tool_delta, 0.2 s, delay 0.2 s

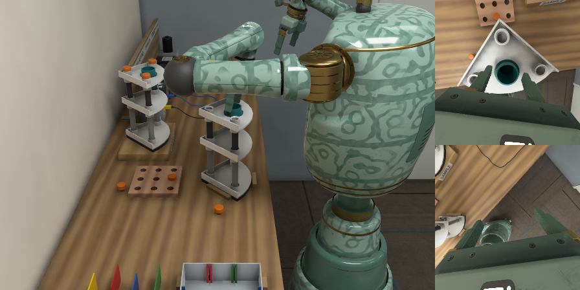R 239 512 1665, -22 96 16, 57 0 82, 110. L 38 569 1295, -20 98 7, 38 1 93, 64. Base. Camera 850, -1 48 88, 100 2 0

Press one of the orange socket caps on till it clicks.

R500500500 L503439473501494490486 B500500500
